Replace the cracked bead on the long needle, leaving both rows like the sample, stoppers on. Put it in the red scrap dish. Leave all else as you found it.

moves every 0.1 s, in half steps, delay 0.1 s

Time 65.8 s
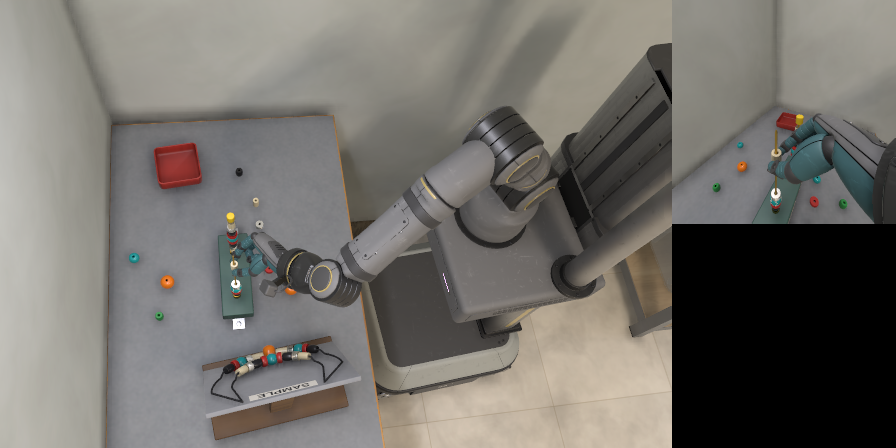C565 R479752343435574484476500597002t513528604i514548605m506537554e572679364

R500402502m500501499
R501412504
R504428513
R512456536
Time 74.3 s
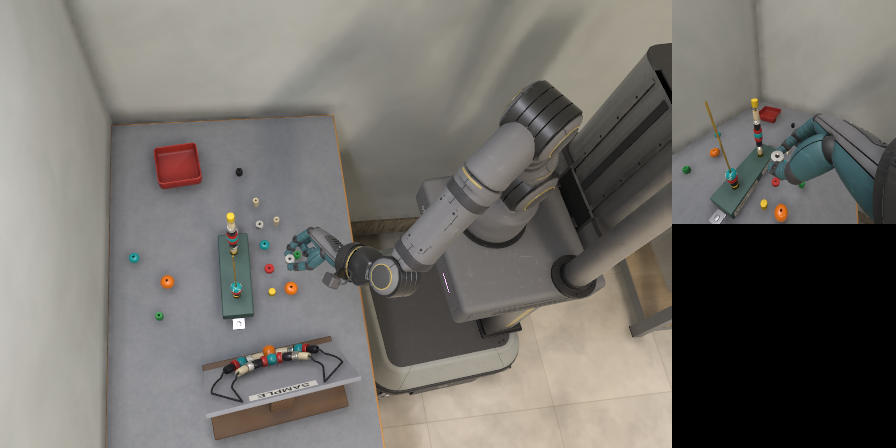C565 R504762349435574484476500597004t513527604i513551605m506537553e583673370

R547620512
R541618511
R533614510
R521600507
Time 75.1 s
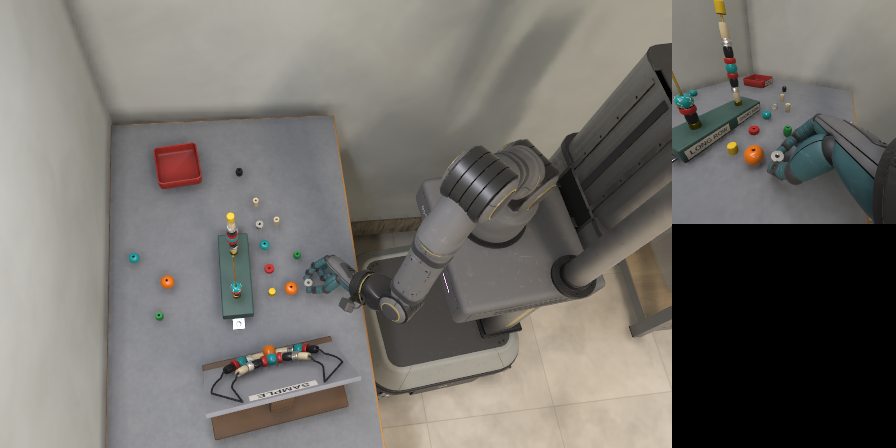C565 R513798351435574484477500597004t513527604i513551605m506537553e565690353

hold
hold
hold
R498498500t501506499i501494499
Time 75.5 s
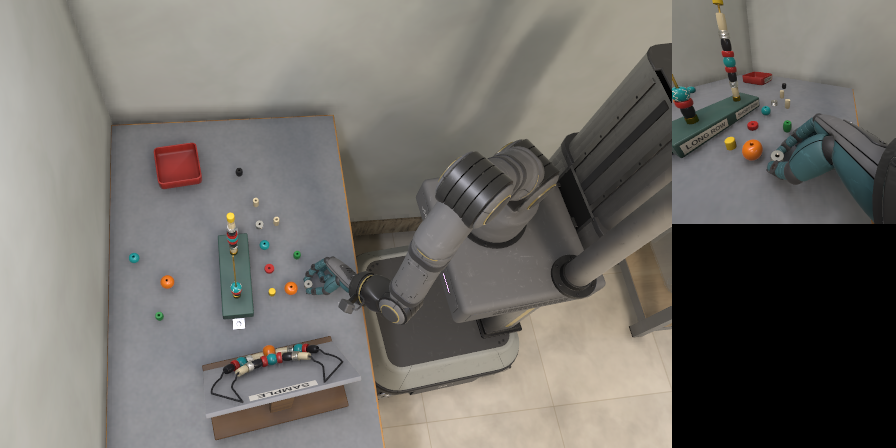C565 R514800351435574484476500597004t514527604i513551605m506537553e564692351

Rt499500500i500499500
Rt500499500i500501500
Rt500498500i500501500
Rt500498500i500502500
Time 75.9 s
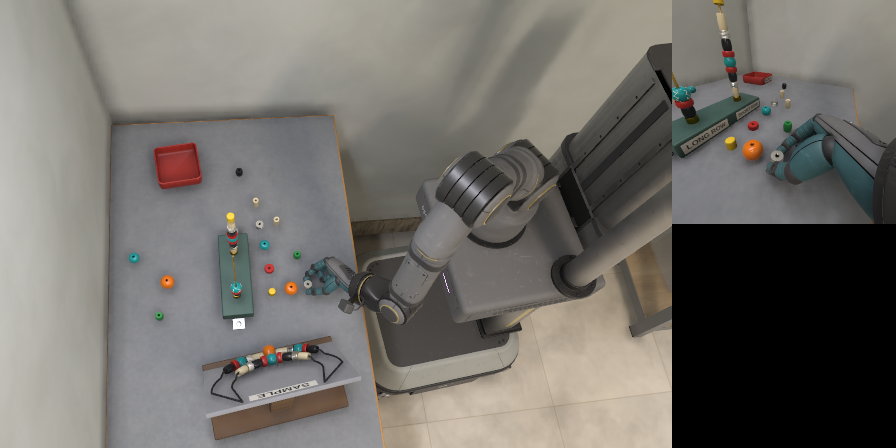C565 R514800351435574484476500597007t513526605i513553606m506537553e564692352

R500496502t500497500i500502500
R500488502t500491500i500508500m500500502
R498476502t500492500m500499506
R492454499m500499506
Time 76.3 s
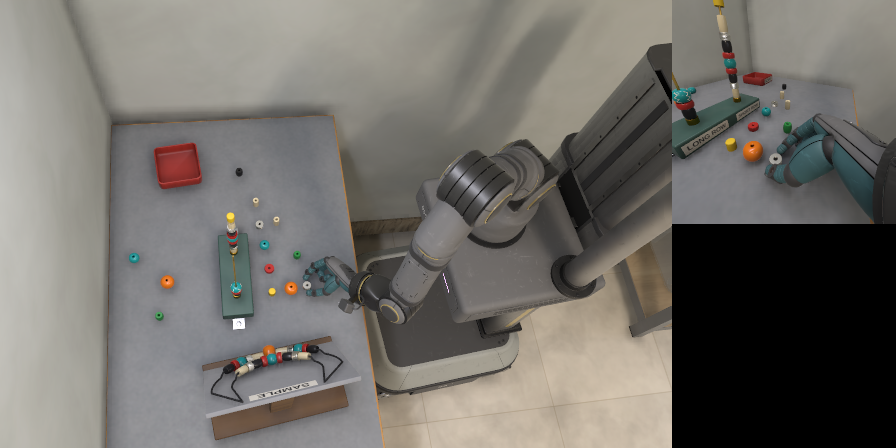C565 R513798351435574484476500597016t513519605i513559606m506537555e564690352

R482436498t499498500i499503500m500499506
R457432492m500500504
R429440487
R406452480
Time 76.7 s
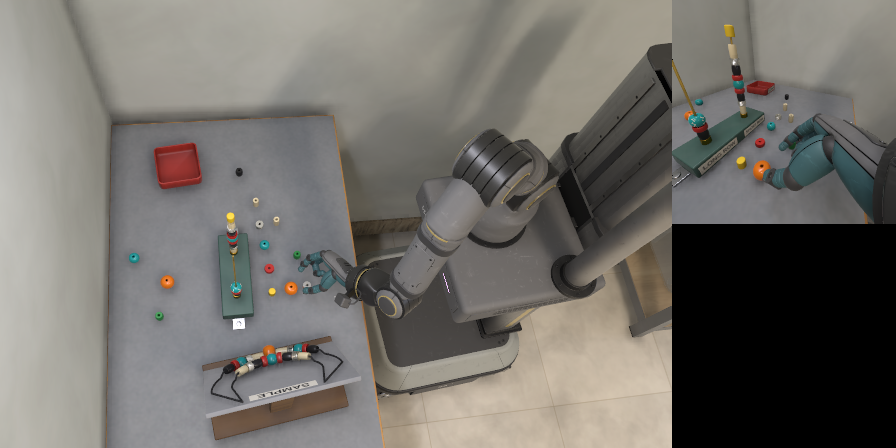C565 R507787350435575484477500597019t513517605i513562606m506536562e568684358

R396460477
R400476477
R408490480
R421502484
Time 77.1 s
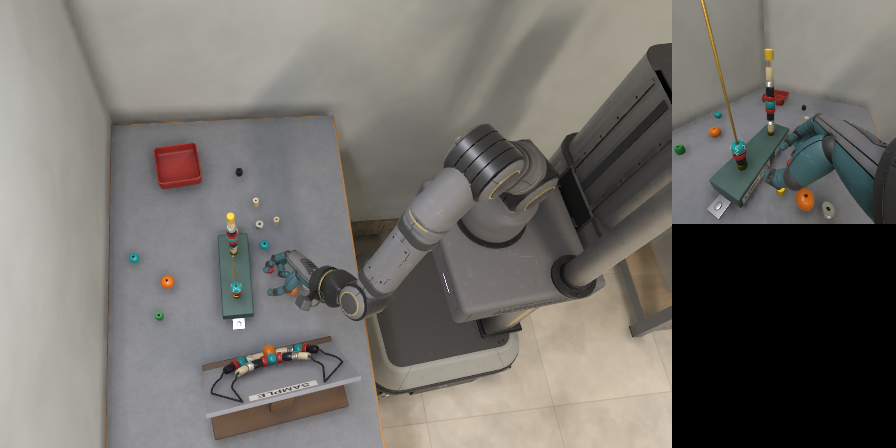C565 R492782346435575485477500597020t513517605i512562606m506536562e566685359

R435510488
R451512490
R465510493
R478506495
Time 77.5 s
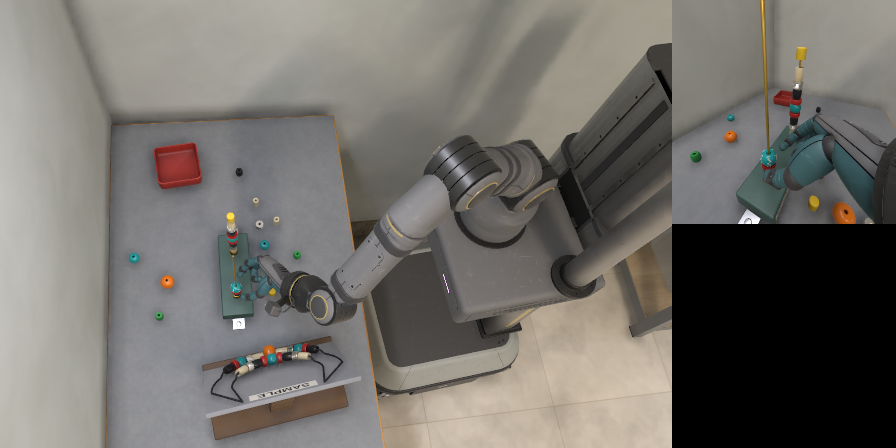C565 R480784343435575485477500597020t513517605i512562606m506536562e559692357

hold
hold
hold
Rt500504500i500495500
Rt500506500i500493500
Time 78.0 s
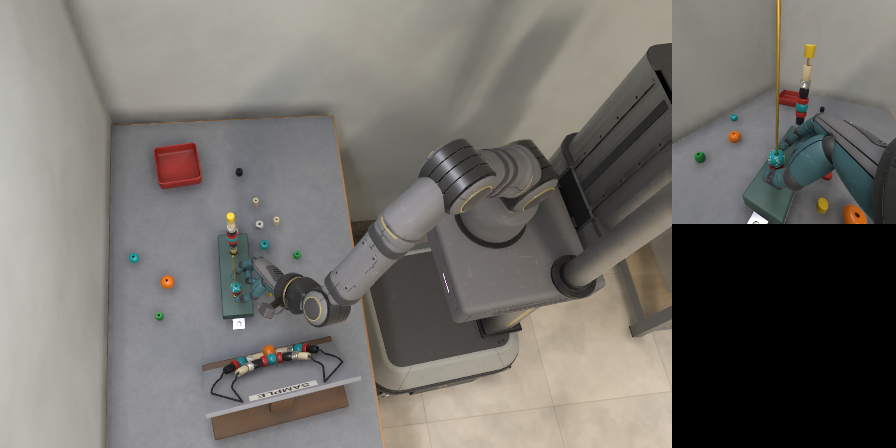C565 R479784343435574484477500597020t513517605i512562606m506536562e558693357

Rt500506500i500493500
Rt500506500i500492500
Rt500505500i501493500
Rt500505500i501492500
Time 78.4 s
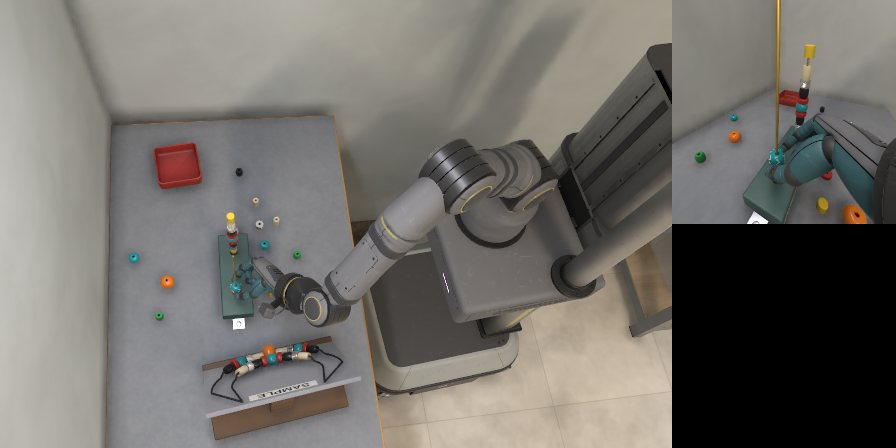C565 R479784343435574484476500597009t513523605i513553606m506536562e558693357

Rt500504499i501495498
Rt500508498i501492497m500500499
Rt501512496i502489495m500500497
hold
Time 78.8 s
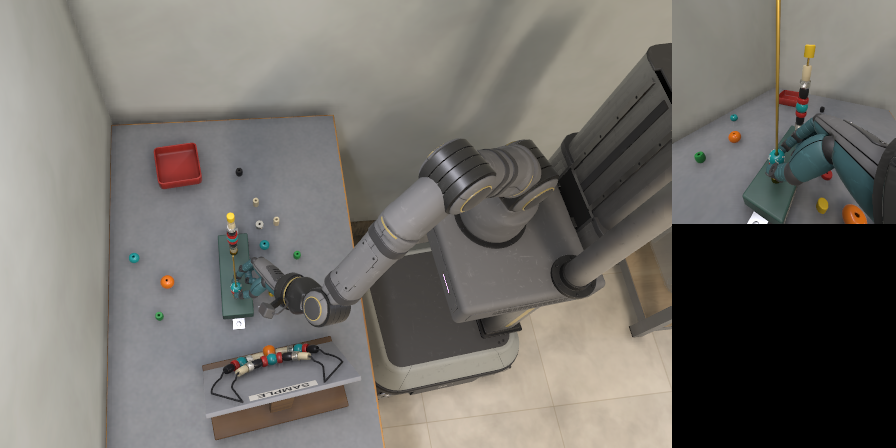C565 R479784343435574484476500597006t513525605i513551606m506536561e558693357

R500496502t501513496i502488496m500500497
R500484502m500500497
R500468502t501510497i502490497
R500442500t500502499i500497499m500500497
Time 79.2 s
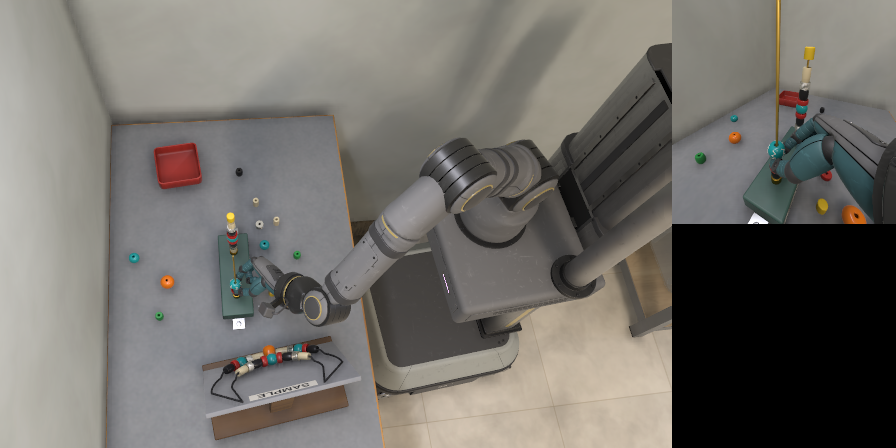C565 R479783343435574484477500597000t513532603i514544603m506537558e559692357

R500420502t501500500i500499500
R502402502i500498499m500500498
R502398502t501502500i501496499m500500498
R500396502t501503499i501495498
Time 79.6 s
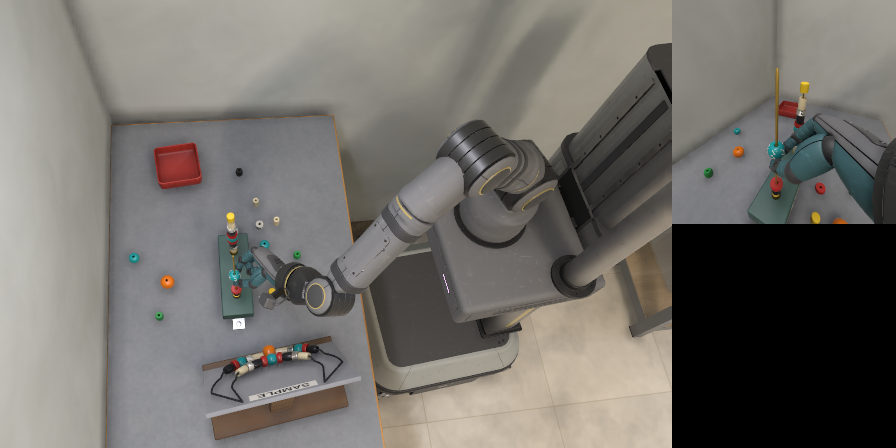C565 R479767343435574484476500597000t513531603i514544604m506537555e565684362

R500398500t501505498i501495498m500501498
R498396500i501495498
R500396500t501506498i501494498
R500398502t501505499
